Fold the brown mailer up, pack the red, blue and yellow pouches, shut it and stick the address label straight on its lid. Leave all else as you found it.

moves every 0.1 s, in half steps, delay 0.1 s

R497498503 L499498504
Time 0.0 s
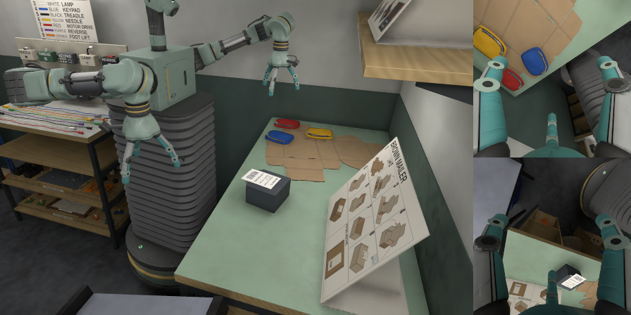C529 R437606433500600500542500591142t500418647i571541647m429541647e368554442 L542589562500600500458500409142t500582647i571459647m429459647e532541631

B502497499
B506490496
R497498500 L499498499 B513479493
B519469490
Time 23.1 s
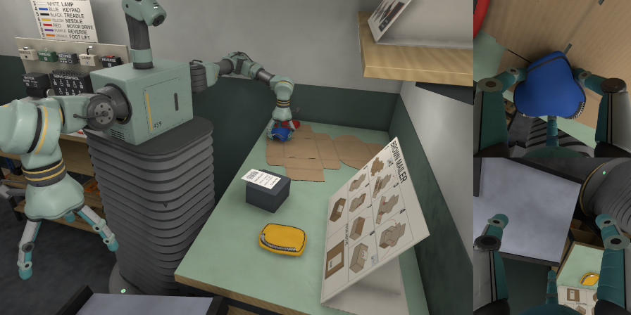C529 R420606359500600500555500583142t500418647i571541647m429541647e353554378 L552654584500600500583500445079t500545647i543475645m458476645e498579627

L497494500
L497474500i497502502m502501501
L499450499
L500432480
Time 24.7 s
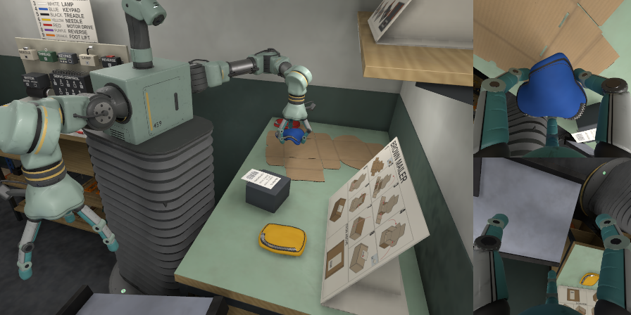C529 R420606359500600500555500584142t500418647i571541647m429541647e352555378 L554629521500600500587501451075t500545646i539477647m460477647e539569586

L458480336499494499500
L450484339499494499500
L444486341500494500500
L437488343499494501500
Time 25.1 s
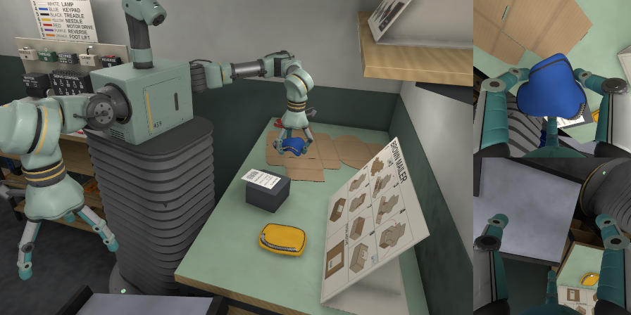C529 R420606359500600500555500584142t500418647i571541647m429541647e352555378 L549627496500600501589500454075t500545646i539477647m460477647e546567566

L433490344499492501500
L426492348
L421492355499494499500
L413494364499494499500
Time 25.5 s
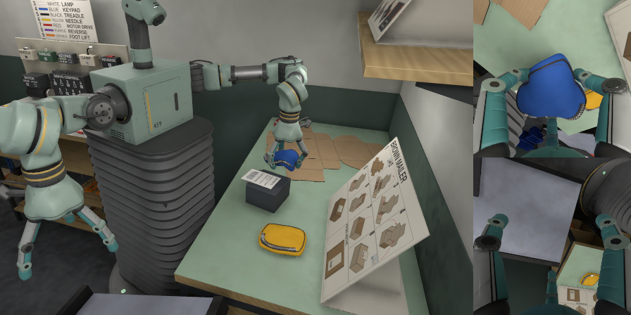C529 R420606359500600500555500584142t500418647i571541647m429541647e352555378 L538625468500600501591501458075t500545646i539477647m460477647e548567538

L409496371499494499500
L403498377497494500500
L400500379497494500500
L397500379497494500500
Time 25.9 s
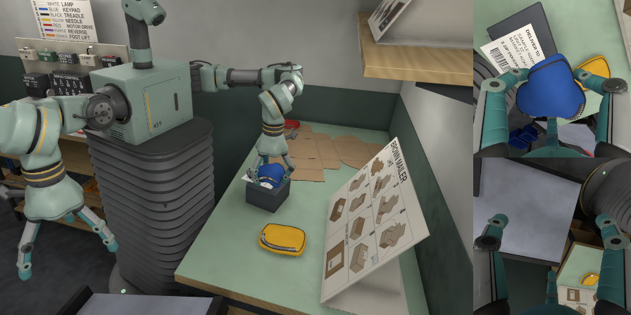C529 R420606359500600500555500583142t500418647i571541647m429541647e352555378 L520625442500600501592500461075t500545646i539477647m460477647e540567506

L397500379497494500500
L397498379499494499500
L397500382500494500500
L400512385500494500500
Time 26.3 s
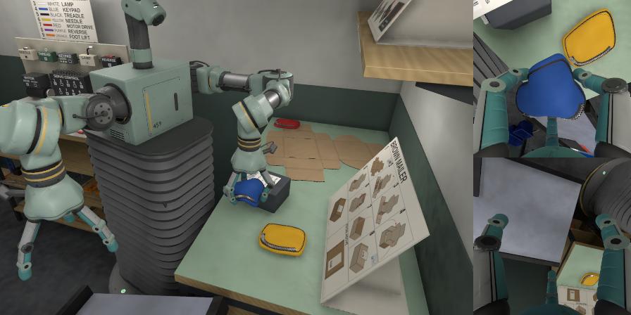C529 R420606359500600500555500584142t500418647i571541647m429541647e352555378 L505625423500600500593500464075t500545646i539477647m460477647e530568489

L407532395
L432560423497496500500
L459584456
L483602483
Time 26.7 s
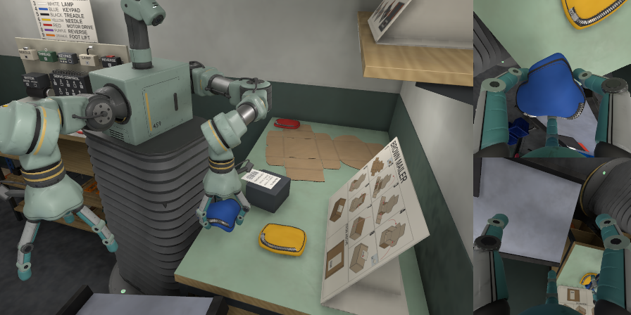C529 R420606359500600500555500583142t500418647i571541647m429541647e352554378 L489630404500600501594501467075t500545646i539477647m460477647e511571471

L496606496
L499592501
L500572503
L497542503
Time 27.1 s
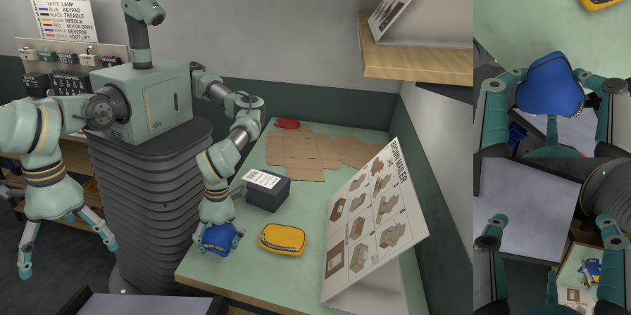C529 R420606359500600500555500584142t500418647i571541647m429541647e352554378 L487648402500600501595501468075t500545646i539477647m460477647e508582469

L499520504
hold
hold
hold
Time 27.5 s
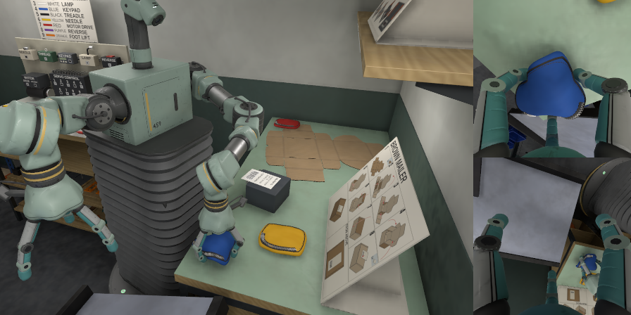C529 R420606359500600500555500583142t500418647i571541647m429541647e352554378 L487654402500600500595500468075t500545646i539477647m460477647e508586469

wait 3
L500496506
hold
hold
L500496503
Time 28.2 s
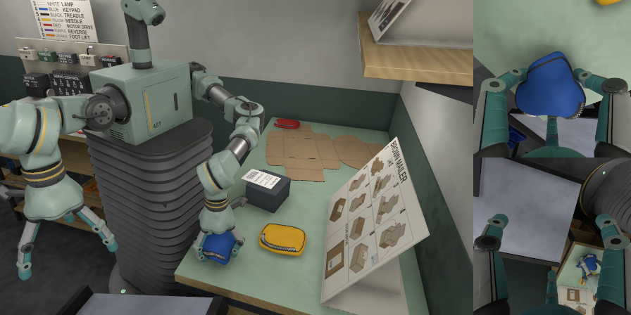C529 R420606359500600500555500583142t500418647i571541647m429541647e352554378 L487654402500600500595500468075t500545646i539477647m460477647e508586469

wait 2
Lt500520501i517490500m484491500
Lt500511502i514492501m487493501
Lt500509502i512493501m489494501
Lt500506502i508495501m493496501
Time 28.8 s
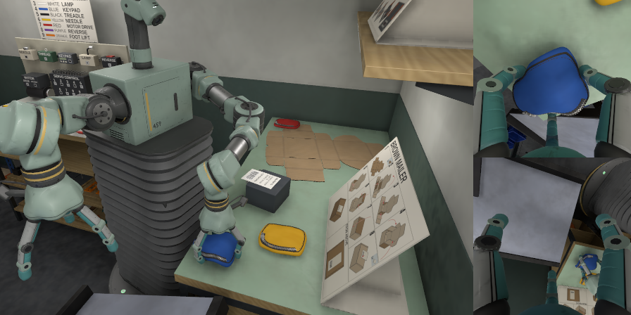C529 R420606359500600500555500584142t500418647i571541647m429541647e352554378 L487653402500600500595500468102t500558648i552470648m448470647e508586469

Lt500508501i507496500m493496501
Lt500509500i508496500m493496500
Lt500510499i508496499m493496500
Lt500509499i507496499m493496499
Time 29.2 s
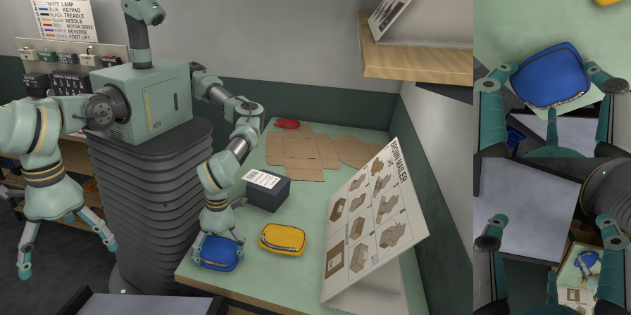C529 R420606359500600500555500584142t500418647i571541647m429541647e352554378 L487653402500600500595500468119t500566649i560466648m441466648e508586469

Lt500508499i507496499m493496499
Lt500508499i506496499m494496499
Lt500507498m495497499
Lm497498499
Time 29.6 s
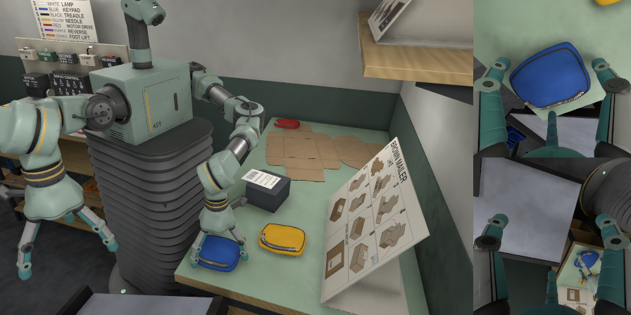C529 R420606359500600500555500584142t500418647i571541647m429541647e352554378 L487653402500600500595500468142t500579648i570460647m431460647e508586469

hold
L500490503
L500454503
L499414504
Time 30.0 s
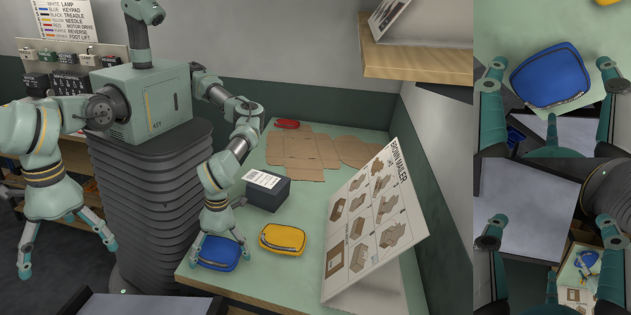C529 R420606359500600500555500584142t500418647i571541647m429541647e352554378 L487653402500600500595500468142t500582647i571459647m429459646e508586469

L500382506e506434500
L506376514500496500500e510430504
L527390541500484500500e539438531
L553414574500468500500
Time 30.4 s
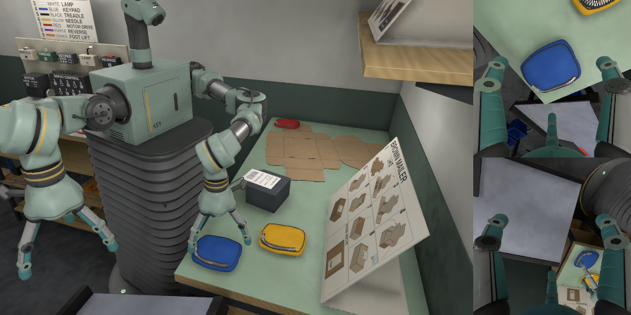C529 R420606359500600500555500584142t500418647i571541647m429541647e352554378 L487637402500600500595500468142t500582646i571459647m429459646e510576470

L577448609500452500500
L591474629500444500500
L600490640501438501500
L600496643501438501500
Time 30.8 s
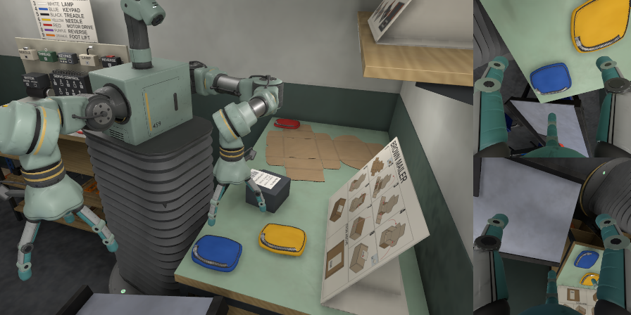C529 R420606359500600500555500584142t500418647i571541647m429541647e352554378 L499626417500600499600499491142t500582646i571459647m429459646e525570484

L600498643501436501500
L600500643501436501500
L601500642501436501500
L601498642503438500500e549520649
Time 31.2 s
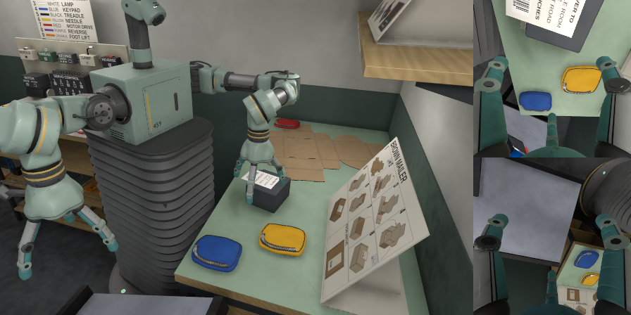C529 R420606359500600500555500584142t500418647i571541647m429541647e352555378 L516626441500600499596500529142t500582646i571459647m429459646e541572508

L597498643501438499500
L594498646503438500500
L588500649500436500500
L583500652500436500500
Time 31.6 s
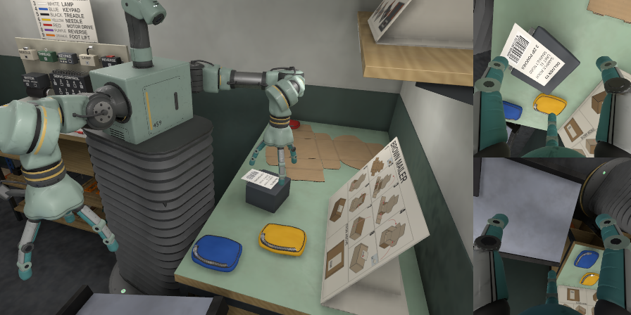C529 R420606359500600500555500584142t500418647i571541647m429541647e352555377 L533626466500600499579500562142t500582646i571459647m429459646e548575535

L574502657500434500500
L569502660503434500500
L564502661503434500500
L560502663501436501500
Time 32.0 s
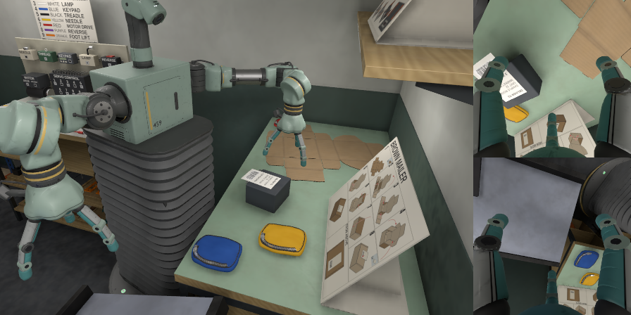C529 R420606359500600500555500584142t500418647i571541647m429541647e352555377 L547626492500600499549501587142t500582646i571459647m429459646e547577562

L556502664500436500500
L554502666500436500500
L552504666501434499500
L552504666501434499500
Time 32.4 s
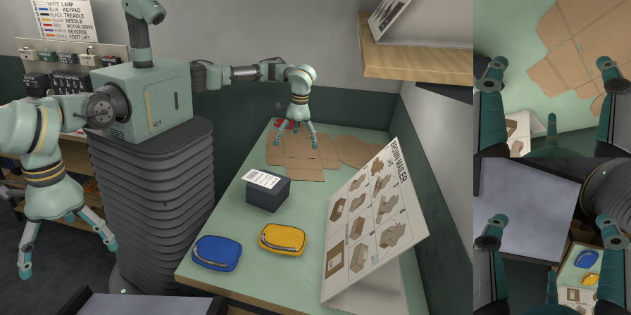C529 R420606359500600500555500584142t500418647i571541647m429541647e352555377 L557627520500600499512501599142t500582646i571459647m429459646e538578588

L545508667501434499500
L537510666500436500500
L526512657500440500500
L516512647500446500500
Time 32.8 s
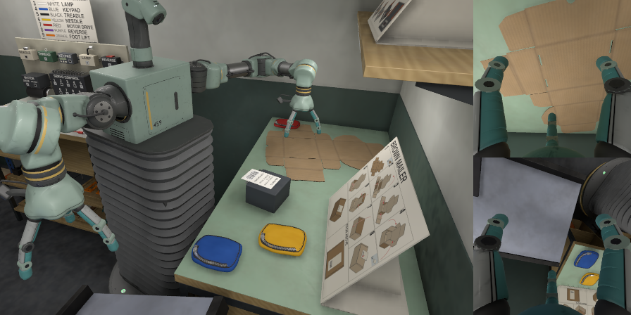C529 R420606359500600500555500584142t500418647i571541647m429541647e352555377 L566629552500600499469501595142t500582646i571459647m429459646e522576610

L509514640503448500500
L504514637503450500500
L499516636501450499500e440490548
L495518637500452500500e439494546
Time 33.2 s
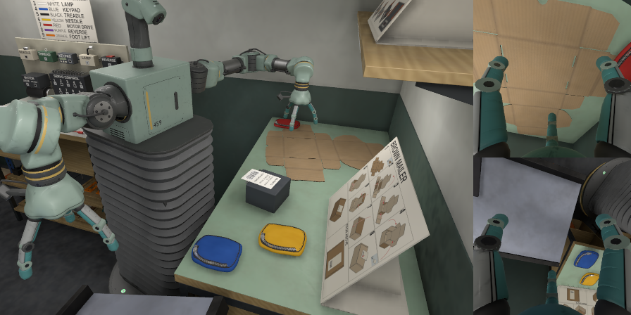C529 R420606359500600500555500584142t500418647i571541647m429541647e352554377 L568631573500600500444500583142t500582646i571459647m429459646e513575617

L494520636500452500500
L492518637500452500500
L494520636501452499500
L492520637501452499500
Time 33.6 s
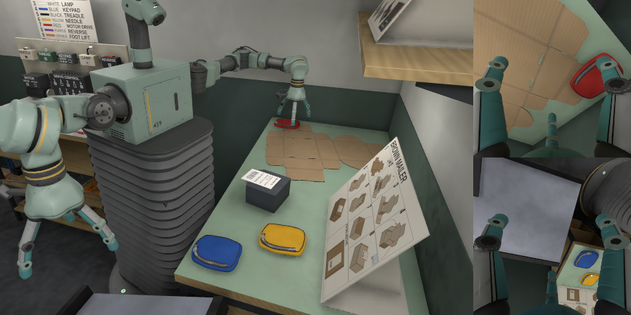C529 R420606359500600500555500584142t500418647i571541647m429541647e353555378 L567635600500600499420500560142t500582646i571459647m429459646e501573625

L494520636501452499500
L494516630500454500500
L494510590500468500500
L496504547
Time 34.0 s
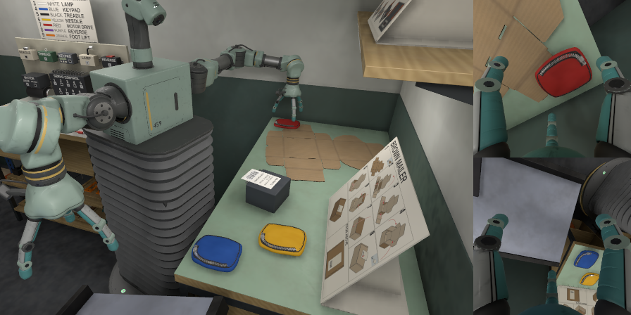C529 R420606359500600500555500583142t500418647i571541647m429541647e353555377 L567639620500600500408500539142t500582646i571459647m429459646e497572627

hold
hold
hold
hold
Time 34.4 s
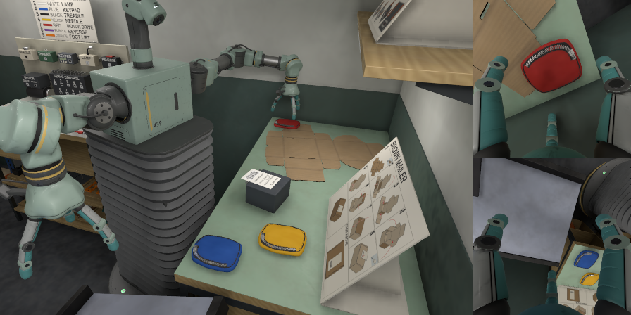C529 R420606359500600500555500583142t500418647i571541647m429541647e353555377 L567640626500600499405500532142t500582646i571459647m429459646e497572627

hold
hold
L497498497
hold
hold
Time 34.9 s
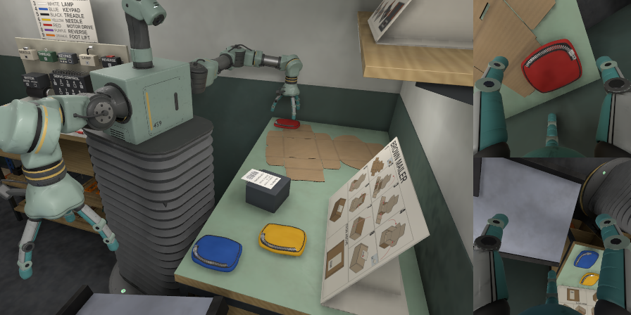C529 R420606359500600500555500584142t500418647i571541647m429541647e353555377 L566640626500600500405500532142t500582646i571459647m429459646e497572627

hold
hold
L494522500
L493546499
L492560497
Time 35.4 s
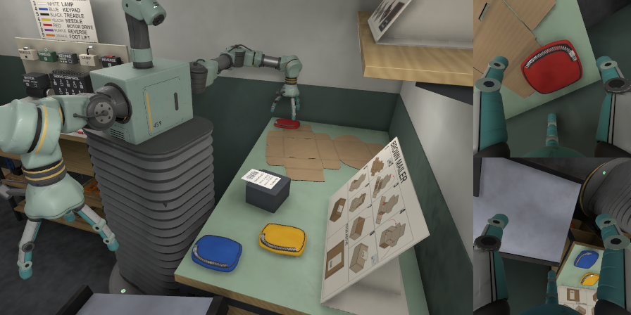C529 R420606359500600500555500584142t500418647i571541647m429541647e353555377 L566643626500600500405500532142t500582646i571459647m429459646e497572627

L493558499500502500500
L496550499
L497542500e507514499
L497526500
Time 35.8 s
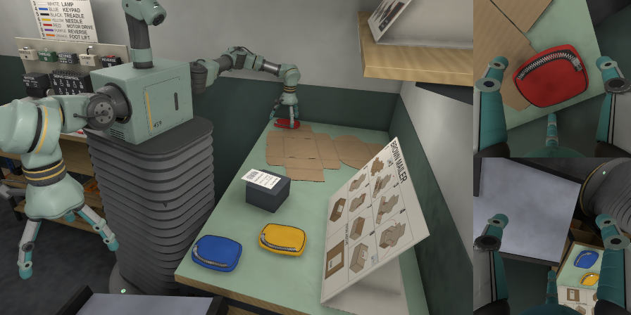C529 R420606359500600500555500584142t500418647i571541647m429541647e353555377 L565653625499600500406499533142t500582646i571459647m429459646e498574627

hold
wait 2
Lt500496500i499501499m503502500
Lt500488503i490506503m512507503
L499498501t500486504i487508504m515509504
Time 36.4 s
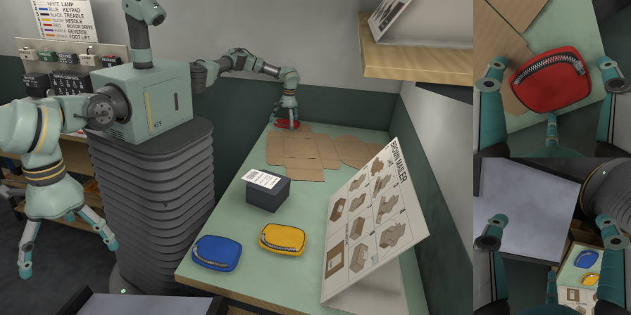C529 R420606359500600500555500584142t500418647i571541647m429541647e353555378 L565654625500600500406500533142t500581647i570459647m430460647e498575627

Lt500486503i486508503m515509503
Lt500490501i489506501m512507501
Lt500493500i488507501m509505500
Lt500493500i485508501m508505499
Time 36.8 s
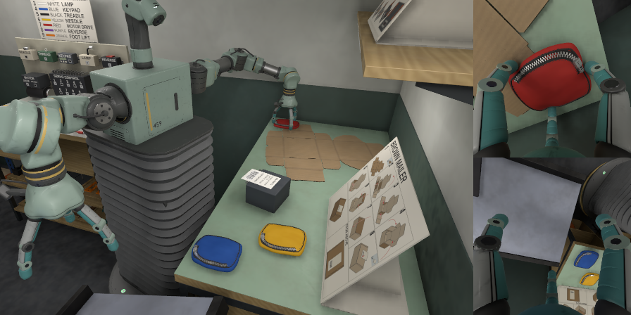C529 R420606359500600500555500583142t500418647i571541647m429541647e353555378 L565654625500600499406500533112t500564650i558467650m447469650e498575627

Lt500492499i483510501m508504499
Lt500491498i481511500m507504498
Lt500490498i483510499m507504498
Lt500490497
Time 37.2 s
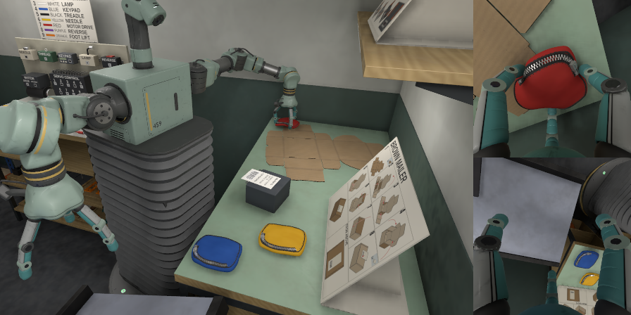C529 R420606359500600500555500583142t500418647i571541647m429541647e353555377 L565654625500600499406500533090t500555649i546474650m456474649e498575627

Li491505499
Li492505499m502501499
hold
hold
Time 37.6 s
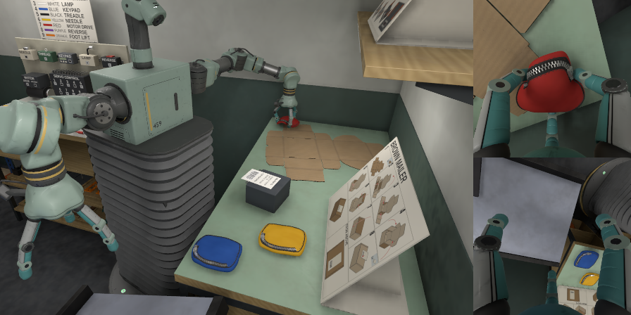C529 R420606359500600500555500584142t500418647i571541647m429541647e353555377 L565654625500600499406500533071t500545646i534480649m460477647e498575627

hold
L497476500
L497452497
L500430480501508499500
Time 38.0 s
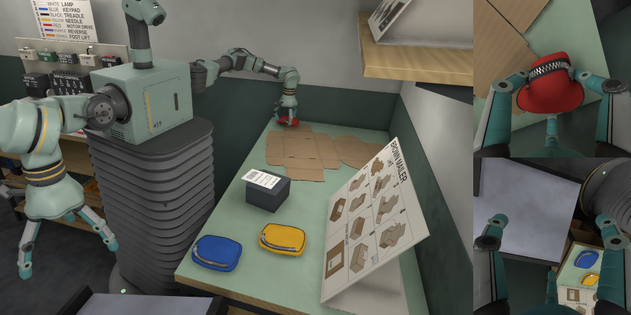C529 R420606359500600500555500584142t500418647i571541647m429541647e353555377 L565653625500600499406500533068t500545646i531482649m461477647e498575627

L503426455501518499500
L506436412500536500500
L508450377500550500500
L511460354500560500500
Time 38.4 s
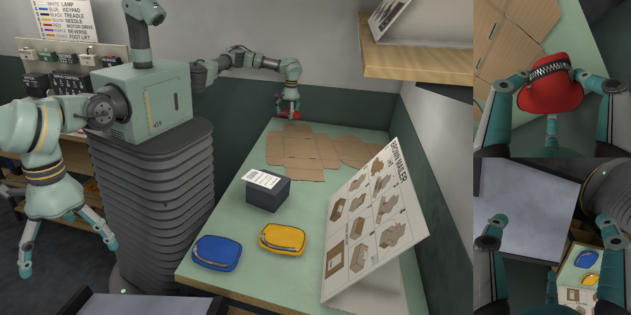C529 R420606359500600500555500584142t500418647i571541647m429541647e353555378 L566641616500600500411500545068t500545646i531483649m461477647e497573627

L511462346500562500500
L511462346500564500500
L508462346499564501500
L503464347499564501500
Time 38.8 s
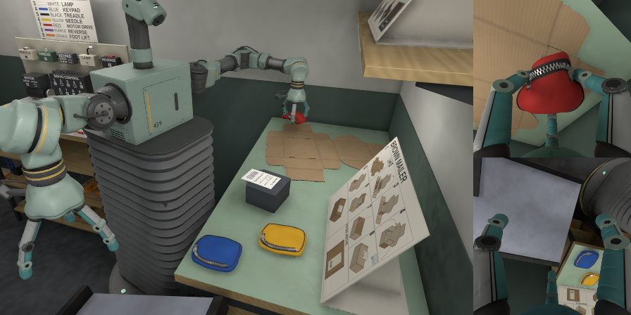C529 R420606359500600500555500583142t500418647i571541647m429541647e353555378 L568635590500600500433500575068t500545646i531483649m461477647e504573623

L499466346500564500500
L492470344500566500500e579514438
L485472343500568500500e581510428
L474476340500572500500e580506421
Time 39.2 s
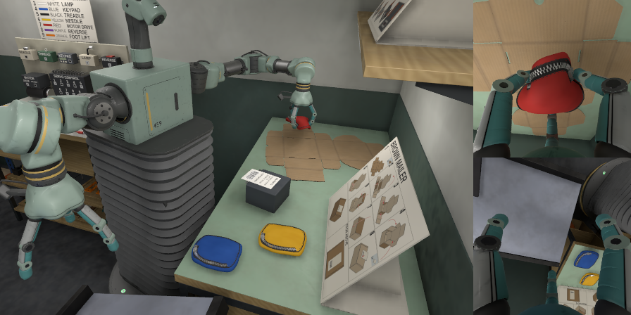C529 R420606359500600500555500584142t500418647i571541647m429541647e353555378 L568630563500600500467500594068t500545646i531483649m461477647e517576614

L462480340500574500500e578506414
L454482340499574501500e577502404
L447484341499574501500
L443486343499574501500
